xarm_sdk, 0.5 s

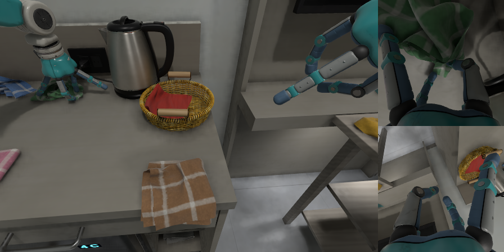R 449 -120 318, 50 30 -82, 55 62 56, 16, tips 0 -15 123, 91 0 113, 0 14 123, -96 0 108. L 563 479 145, 10 3 -99, 91 39 11, 29, tips 0 22 123, 95 0 110, 0 -21 123, -96 0 109. Base. Head 13 41. Camera 159 18 442, 73 16 -66, 22 -98 0
right.set_servo_cartesian([449.2, -120.2, 317.6, 145.5, 8.3, 132.8])
right.set_gripper_position(108)
right.move_thumb(0.0, -14.9, 123.5)
right.move_index(91.1, 0.0, 113.0)
right.move_middle(0.0, 14.5, 122.8)
right.move_ring(-96.4, 0.0, 108.5)
left.set_servo_cartesian([562.9, 478.6, 144.6, 173.9, 0.5, 113.2])
left.set_gripper_position(198)
left.move_thumb(0.0, 21.8, 123.4)
left.move_index(94.9, 0.0, 109.8)
left.move_middle(0.0, -20.9, 122.9)
left.move_ring(-96.0, 0.0, 108.8)
base.move(0.0, 0.0, 0.0)
head.move(12.5, 41.3)

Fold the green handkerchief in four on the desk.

right.set_servo_cartesian([449.2, -120.1, 317.5, 145.6, 8.3, 132.8])
right.set_gripper_position(111)
right.move_thumb(0.0, -15.5, 123.1)
right.move_index(94.7, 0.0, 109.4)
right.move_middle(0.0, 15.1, 122.9)
right.move_ring(-96.7, 0.0, 108.3)
left.set_servo_cartesian([562.4, 479.1, 138.8, 173.9, 0.5, 113.2])
left.set_gripper_position(211)
left.move_thumb(0.0, 22.0, 123.5)
left.move_index(96.9, 0.0, 107.4)
left.move_middle(0.0, -23.2, 123.9)
left.move_ring(-95.8, 0.0, 109.2)
head.move(12.6, 41.4)
